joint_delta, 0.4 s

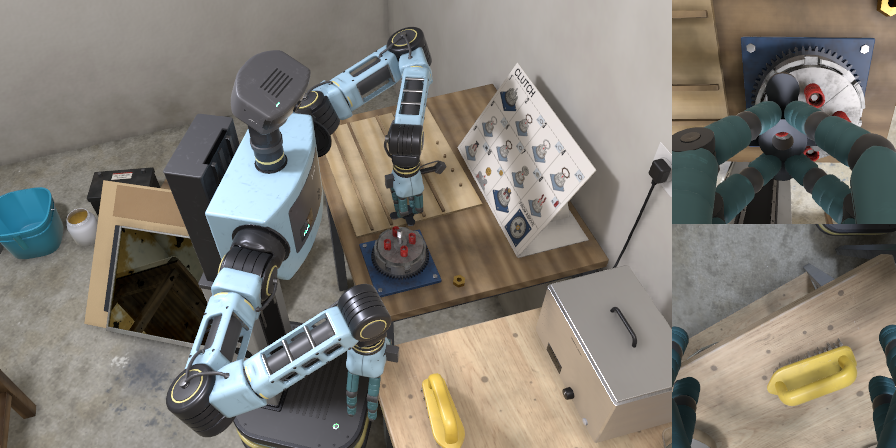R joints -6 93 33 123 -72 110 127, 340 -360 251, 0 0 -100, 0 100 0, 112, tips 19 -66 131, 19 66 131, -19 66 131, -19 -66 131. L joints 110 49 -95 136 -74 88 24, 313 125 172, 0 1 -100, 48 -88 -1, 1, tips 19 8 132, 19 -10 132, -19 -9 131, -19 9 131. Torso joints 702. Base. Camera 510 -888 1335, -23 61 -76, 96 26 -8

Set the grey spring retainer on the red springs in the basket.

R501499500500500500500500t500500500i500500500m500500500r500500500 L498408494475499465563499t500492496i500512495m500509496r500492496 B500500500
